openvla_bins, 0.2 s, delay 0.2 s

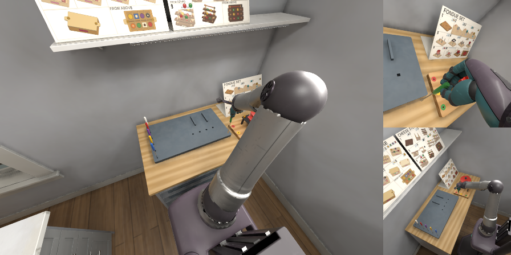R 261 -77 820, 3 62 78, 38 -73 56, 1, tips 15 38 124, 24 60 126, 6 49 124, -10 38 59, -21 40 54. Base. Camera 833, 0 -65 -76

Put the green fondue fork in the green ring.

163 137 130 128 138 139 0 128 128 128 128 128 128 128 128 128 128 128 128 128 128 128 128 128 128
